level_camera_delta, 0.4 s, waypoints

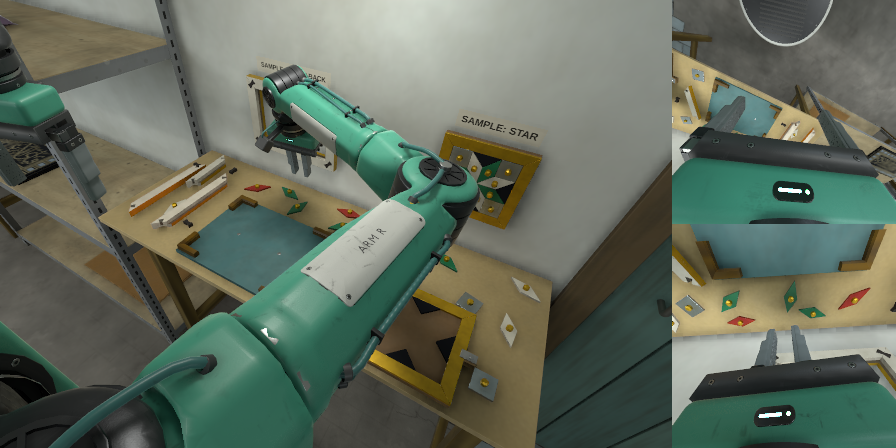R -66 450 672, 8 98 18, -92 0 38, 22. L -354 266 351, 0 100 0, -98 0 20, 110. Camera 1325, 3 68 73, 100 -4 0

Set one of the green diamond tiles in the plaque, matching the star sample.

R463567577506505498500 L499500500500500500500
